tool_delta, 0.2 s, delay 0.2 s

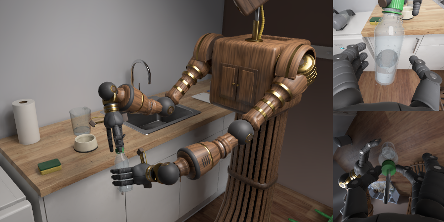R -181 576 1044, 22 89 -41, -27 46 85, 25, tips 0 -22 144, 23 78 145, 0 21 146, -23 77 145. L -150 663 996, -71 39 58, 68 16 71, 94, tips 0 57 145, 23 -55 147, 0 -55 147, -23 -55 147. Camera 1697, 1 37 93, 100 -2 0

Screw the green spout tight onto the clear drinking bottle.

R514511493500507504486t500523490i500500500m500464481r500500500 L500503442500500500501t500501500i500500500m500500500r500500500
